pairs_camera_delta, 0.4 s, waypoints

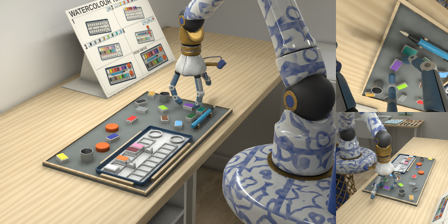R 68 -37 1691, 1 90 43, -53 36 -76, 101, tips 0 -112 126, 28 16 146, -27 16 147. Base. Camera 716, 0 -91 -42

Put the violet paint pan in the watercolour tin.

position x=+2 y=+6 z=+2 rotation rx=+0.0 ry=+0.0 rz=+0.0 grip=-1 thumb thumb_x=+0 thumb_y=+0 thumb_z=+0 index index_x=+0 index_y=+0 index_z=+0 middle middle_x=+0 middle_y=+0 middle_z=+0 | base forward=+1 left=+0 turn_left=+0.0
